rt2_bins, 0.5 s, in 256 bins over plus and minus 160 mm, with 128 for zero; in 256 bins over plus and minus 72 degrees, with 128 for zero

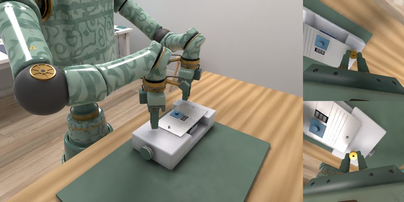R 395 -167 117, 0 -1 -100, 43 -90 1, 22. L 456 45 114, 0 0 -100, 7 100 0, 22. Base. Camera 561 -682 513, -28 82 -51, 95 32 0

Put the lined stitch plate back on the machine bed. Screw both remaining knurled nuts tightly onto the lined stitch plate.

0 159 149 126 128 128 173 229 153 105 127 128 128 182 229 128 128 128
